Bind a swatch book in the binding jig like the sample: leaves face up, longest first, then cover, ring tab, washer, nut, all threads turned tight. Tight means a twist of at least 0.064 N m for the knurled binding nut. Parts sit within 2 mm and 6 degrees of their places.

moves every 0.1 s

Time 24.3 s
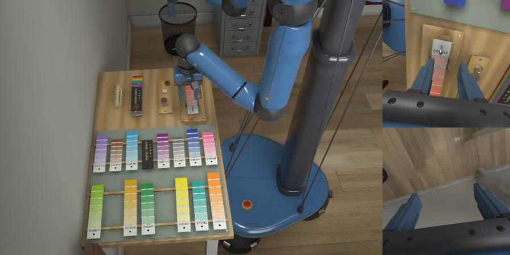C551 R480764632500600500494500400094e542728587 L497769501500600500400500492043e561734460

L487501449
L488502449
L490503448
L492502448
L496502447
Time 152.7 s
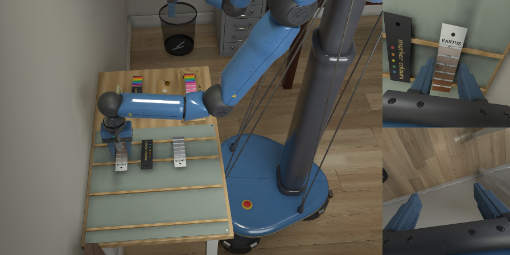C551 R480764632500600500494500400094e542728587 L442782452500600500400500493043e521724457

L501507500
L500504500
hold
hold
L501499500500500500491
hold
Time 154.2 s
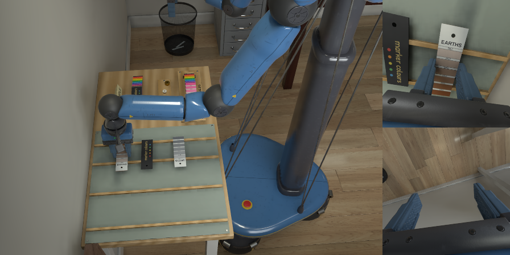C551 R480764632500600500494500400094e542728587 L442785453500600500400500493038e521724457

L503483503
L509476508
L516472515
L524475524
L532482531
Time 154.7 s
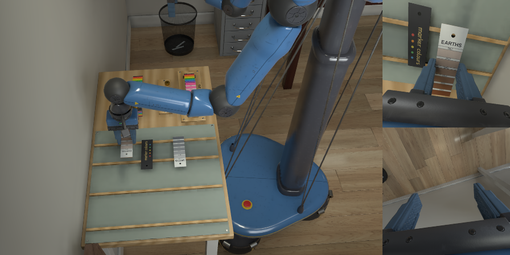C551 R480764632500600500494500400094e542728587 L448772459500600500400500492038e527727459

L536490535
L537496536
L537499536
L537501536
L536501536
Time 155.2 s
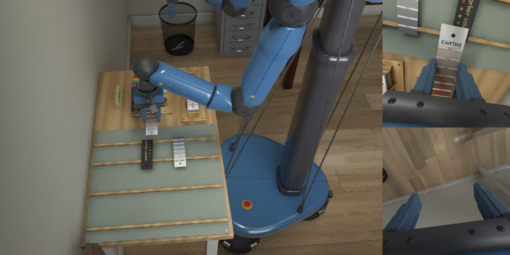C551 R480764632500600500494500400094e542728587 L468769480500600499400500493038e543732463

L537501536
L537500536
L537500536501500500500
L537501537
L536501536
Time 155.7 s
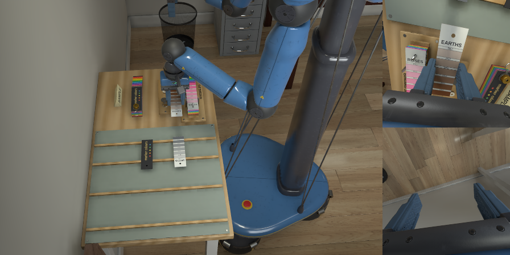C551 R480764632500600500494500400094e542728587 L489769500500600499400500492038e555734463

L531502531
L525503525
L517503518
L510503510
L505502504
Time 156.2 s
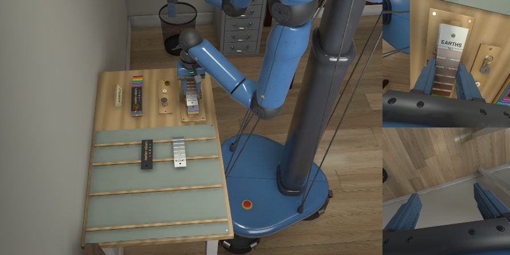C551 R480764632500600500494500400094e542728586 L500771512500600500400500492038e558734462

hold
hold
hold
L500500501500499500500
L499502501
L499504501
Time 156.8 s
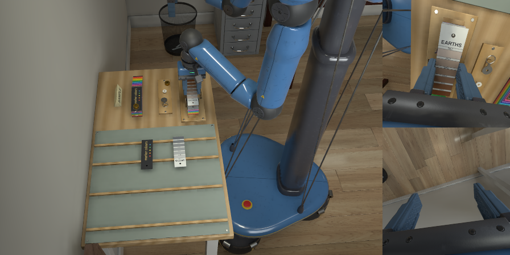C551 R480764632500600500494500400094e542728586 L501772513500600500400500492038e558734462

L500505500
L501506500
L501508500
L500507500
L500505500
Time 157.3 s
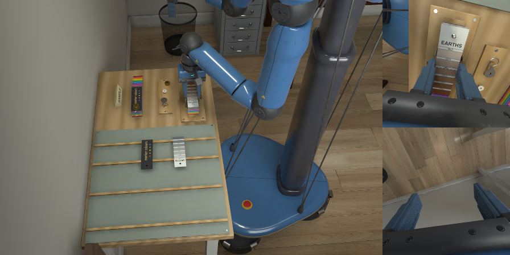C551 R480764632500600500494500400094e542728587 L501775513500600500400500492038e559734462

L500503500
L500501499
hold
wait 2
L500500500500500500510
L500500500500500500505
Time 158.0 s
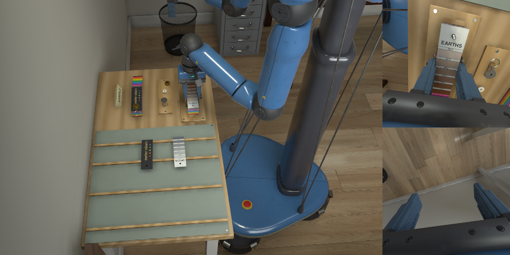C551 R480764632500600500494500400094e542728587 L501776513500600500400500492038e559734461

hold
hold
hold
hold
hold
hold
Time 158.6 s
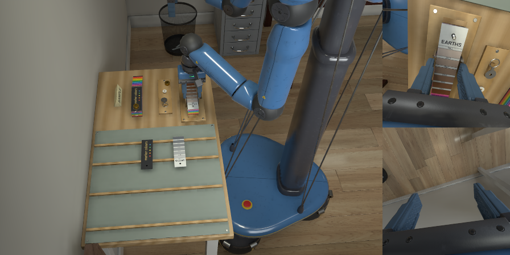C551 R480764632500600500494500400094e542728586 L501776513500600500400500492043e559734461

L500489498
L499480493
L495485478
L492495461
L490501451
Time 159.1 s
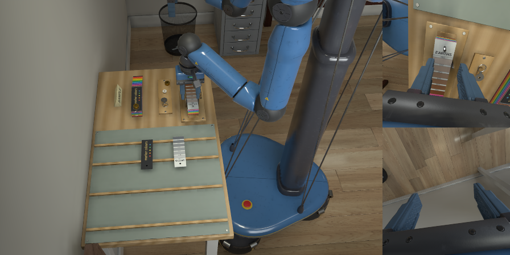C551 R480764632500600500494500400094e542728587 L499770503500600500400500492043e562734459

L489503447
L489504447
L489504447
L489504447
L489506449
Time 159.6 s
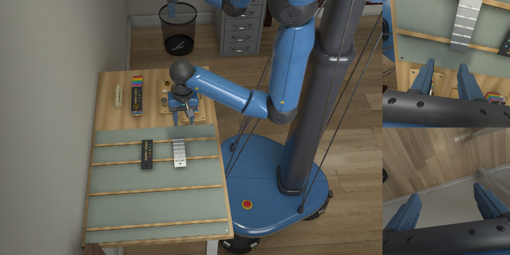C551 R480764632500600500494500400094e542728587 L493772474500600501400500492043e569734458

L491511456
L493514465
L495514476
L497512486
L498507494
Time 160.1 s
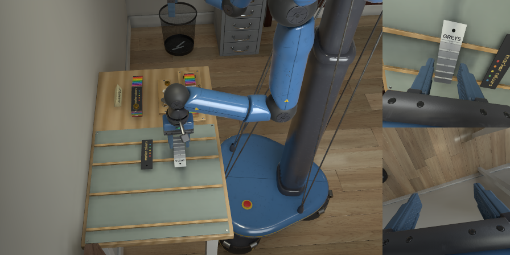C551 R480764632500600500494500400094e542728587 L490779457500600501400500492043e569734460

hold
hold
L501504500
L501509499
L501511499
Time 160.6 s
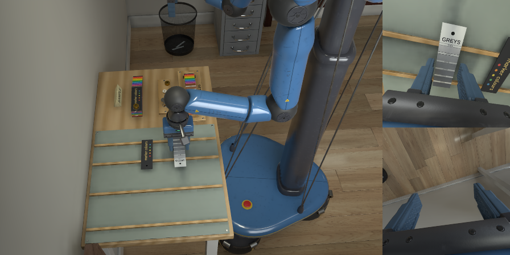C551 R480764632500600500494500400094e542728587 L490781456500600500400500492043e569734460

L501510500
L501507500
L500504500
hold
hold
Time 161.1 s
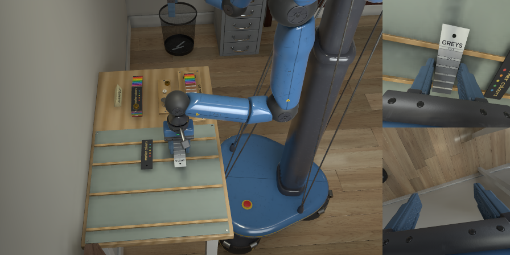C551 R480764632500600500494500400094e542728586 L490785456500600500400500492043e570733460

L500499500500501500491
hold
L500500500
hold
hold
hold
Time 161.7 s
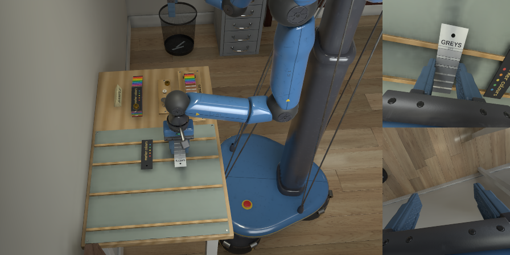C551 R480764632500600500494500400094e542728586 L490784456500600500400500492038e570733460

L500493501
L501484503
L502477511
L504473520
L506475531
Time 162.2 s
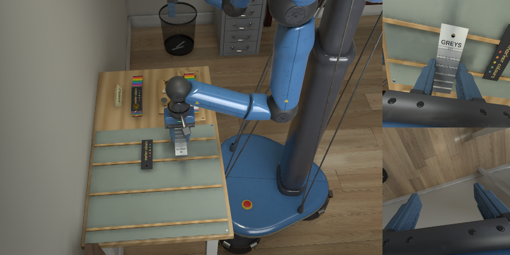C551 R480764632500600500494500400094e542728586 L491774463500600500400500492038e569733459

L508481540
L510488545
L510495547
L510499548
L509500548
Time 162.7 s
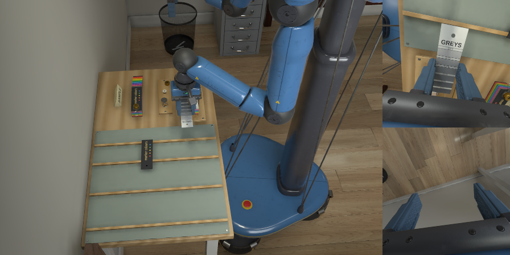C551 R480764632500600500494500400094e542728586 L496769489500600499400500493038e567734457

L509500548
L510501547
L508502541
L506503533
L505503523
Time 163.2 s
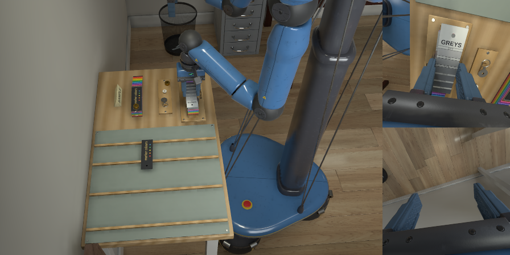C551 R480764632500600500494500400094e542728586 L500770510500600500400500493038e559734461

L503502514
L501501506
hold
hold
L500501499
L500502499500499500500
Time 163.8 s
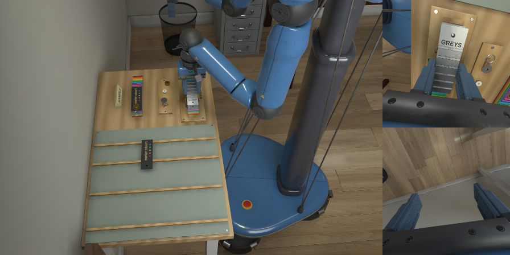C551 R480764632500600500494500400094e542728586 L501771513500600500400500492038e558734462

L500504500
L501505500
L501507500
L500507499
L500506499
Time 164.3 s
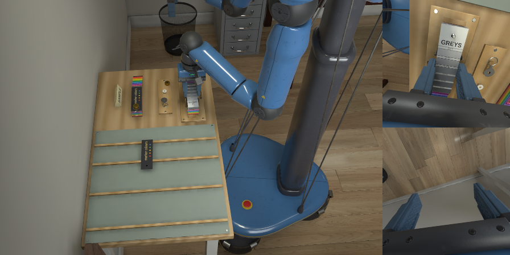C551 R480764632500600500494500400094e542728587 L501774513500600500400500492038e559734462

L500505500
L500503500
hold
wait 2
L500499500500500500510
L500499500500500500505
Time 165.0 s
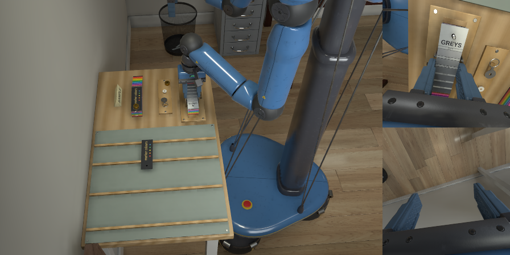C551 R480764632500600500494500400094e542728586 L501775513500600500400500492038e559734461

hold
hold
hold
hold
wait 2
L499490498
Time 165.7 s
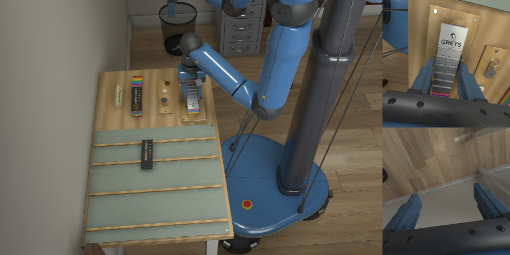C551 R480764632500600500494500400094e542728587 L501775513500600500400500492043e559734461

L496481493
L486486480
L477496467
L473501459499501500500
L471502456
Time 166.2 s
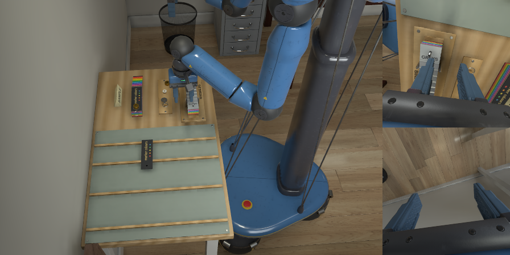C551 R480764632500600500494500400094e542728587 L492770499500600500400500492043e558734461

L470503455500501500500
L470503455
L470503455499501501500
L470503455
L470504455
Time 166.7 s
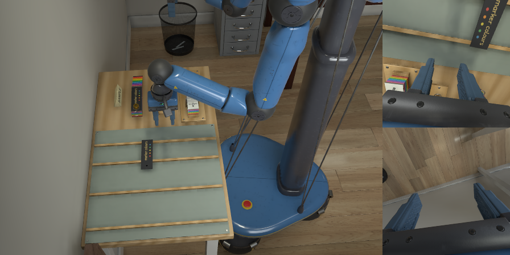C551 R480764632500600500494500400094e542728587 L476772474500600500400500494043e552733461

L470505456499501500500
L475510463
L480514471
L486514480
L492511488
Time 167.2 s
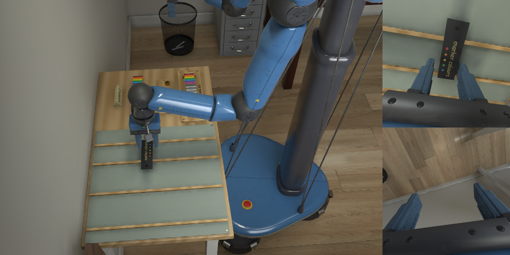C551 R480764632500600500494500400094e542728586 L464778456501600500400501495043e542732459

L497505495
hold
L500500500
hold
L500501500
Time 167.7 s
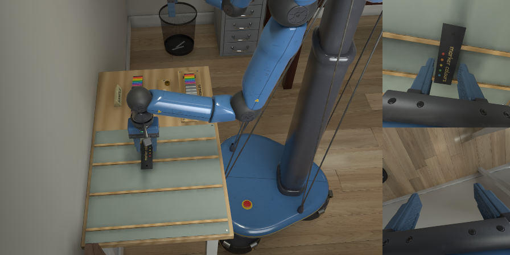C551 R480764632500600500494500400094e542728586 L463779454500600500400500495043e542732458

L500505500
L500509500
L500510500
L500510500
L500507500
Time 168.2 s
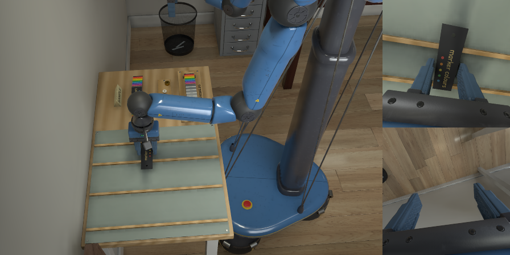C551 R480764632500600500494500400094e542728587 L463784454500600500400500495043e542732458

L500504500
hold
hold
L500499500500500500491
hold
hold
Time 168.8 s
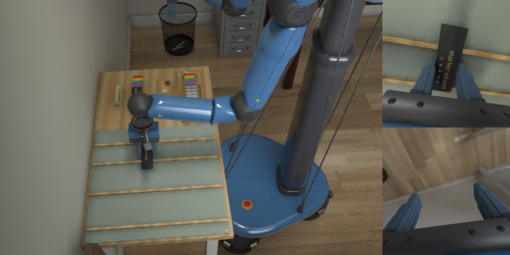C551 R480764632500600500494500400094e542728586 L463785454500600500400500495038e542732458

hold
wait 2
L501492501
L502484503
L507477510
L513474518
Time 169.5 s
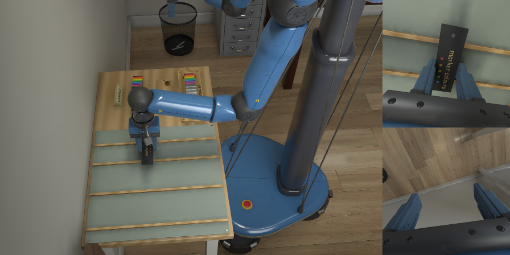C551 R480764632500600500494500400094e542728586 L464778456500600499400500495038e543732459

L519476527
L524481534
L526488539
L527495540501499500500
L528499540
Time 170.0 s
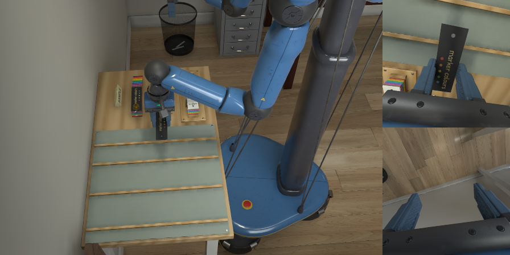C551 R480764632500600500494500400094e542728587 L477769475500600499400500494038e552733461

L528500541
L528500541
L528501541501499499500
L528501542
L527501541501499500500
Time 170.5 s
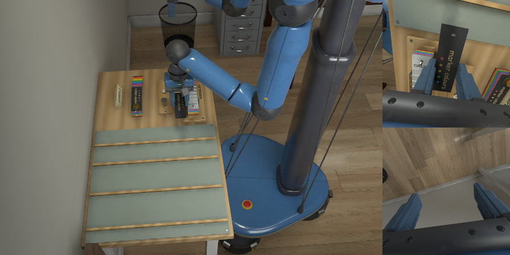C551 R480764632500600500494500400094e542728586 L492769499500600499400500493038e558734461

L523502535
L519503528
L513503519
L508503512
L504502506
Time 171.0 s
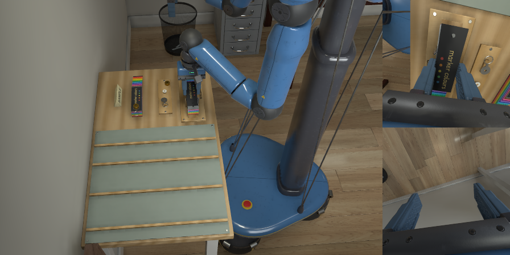C551 R480764632500600500494500400094e542728586 L501771512500600500400500492038e559734462

hold
hold
hold
L499502500
L499504500
L500505500
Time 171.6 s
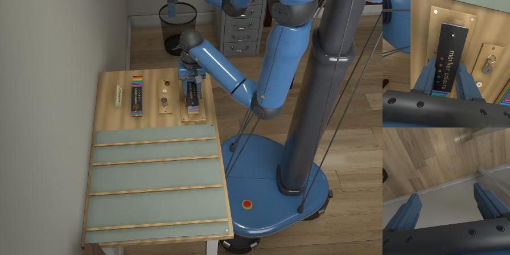C551 R480764632500600500494500400094e542728586 L501772513500600500400500492038e559734462

L501505500
L501505499
L500505499
L500504500
hold
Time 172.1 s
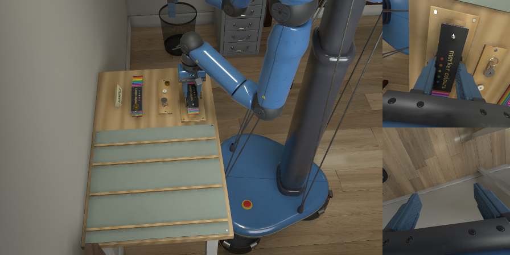C551 R480764632500600500494500400094e542728587 L501774513500600500400500492038e559734461

L500501500
hold
L500500500500499500500
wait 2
L500500500500500500510
L500500500500500500505
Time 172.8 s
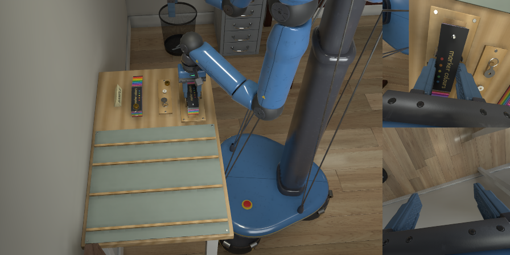C551 R480764632500600500494500400094e542728586 L501774513500600499400500492038e559734461

hold
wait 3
L500500500
hold
hold
L498493500501499500500
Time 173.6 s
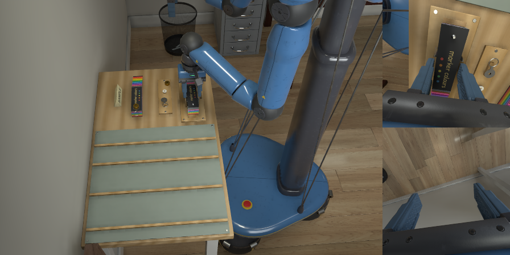C551 R480764632500600500494500400094e542728587 L501775513500600499400500492043e559734461

L494487500501498500490
L482491501500497500500
L470499503499496500500
L461503504500495500500
L459505504500495500500
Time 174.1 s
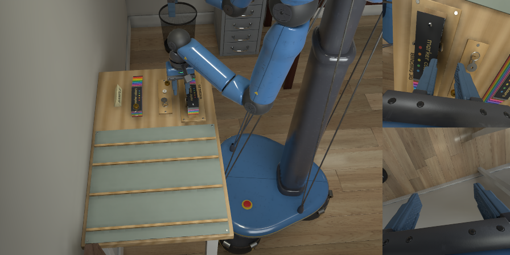C551 R480764632500600500494500400094e542728586 L488772513500600500401500485033e550733467

L465510503500495500500
L473513502500496501500
L483512501500496501500
L490509501
hold
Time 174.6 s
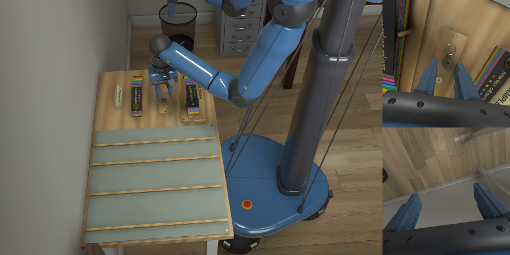C551 R480764632500600500494500400094e542728586 L475778514500600500403500478033e541731472

L499501500500499500500
hold
hold
L501504499
L501509499
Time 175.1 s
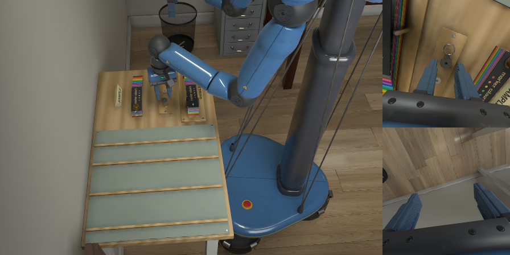C551 R480764632500600500494500400094e542728586 L475779514501600500403500477033e541731472

L501510500
L501509500
L500507500
L500504500
hold
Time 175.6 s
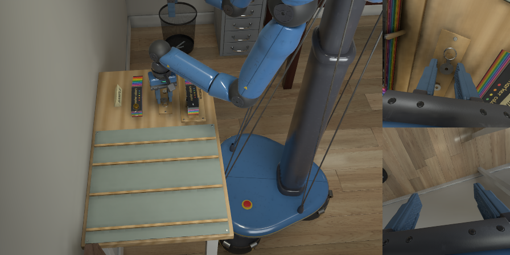C551 R480764632500600500494500400094e542728587 L475784514501600500403501477033e542731472

hold
L500499500500500500487
hold
L500500500
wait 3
L500500500500500500496
hold
hold
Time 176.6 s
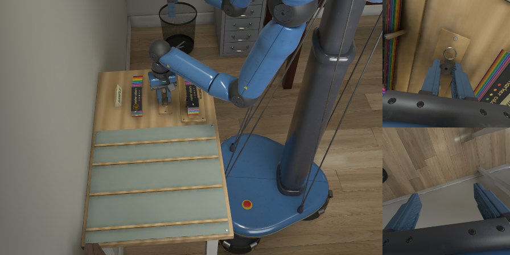C551 R480764632500600500494500400094e542728586 L475784514501600500403501477023e542731472

L501493499
L502484499
L506476496500501500500
L513472493500503500500
L523476486500504500500
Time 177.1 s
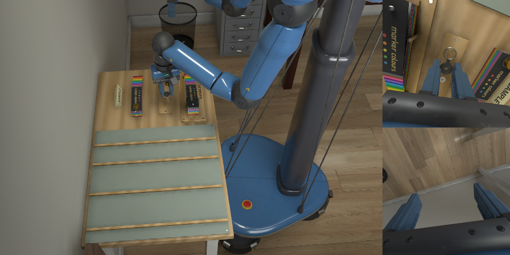C551 R480764632500600500494500400094e542728587 L479772512500600500402500480023e544731471

L532483481500504500500
L537491478500505500500
L538497477499505499500
L533501480499505499500
L525503485500505500500
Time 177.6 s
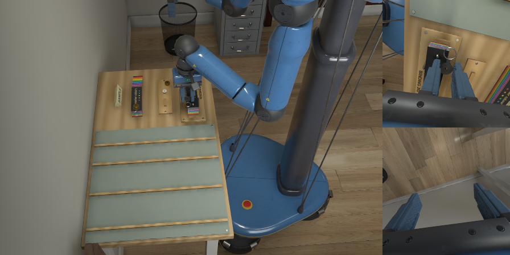C551 R480764632500600500494500400094e542728587 L498769501500600500401500489023e561734460

L516504490500504500500
L510503494
L504502498500501500500
hold
L500500500
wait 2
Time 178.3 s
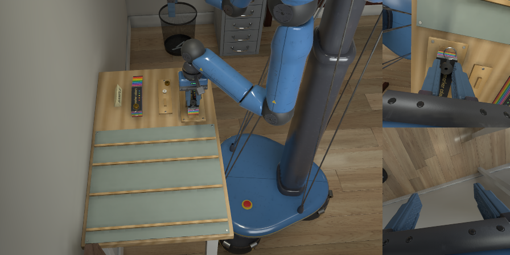C551 R480764632500600500494500400094e542728587 L502771499500600500400500492023e566734456

L500500500500498500500
L500500500500496500500
L500501500500497500500
L500502500
L501504500
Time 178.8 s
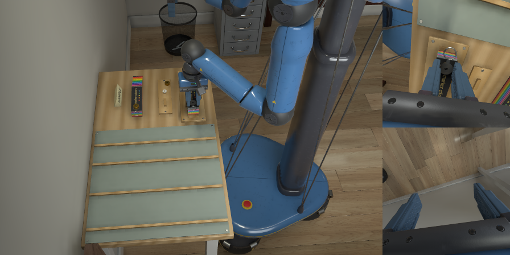C551 R480764632500600500494500400094e542728586 L502771499500600500401500488023e566734456

L501505500
L500506500
L500506499
L500504499
L500502500
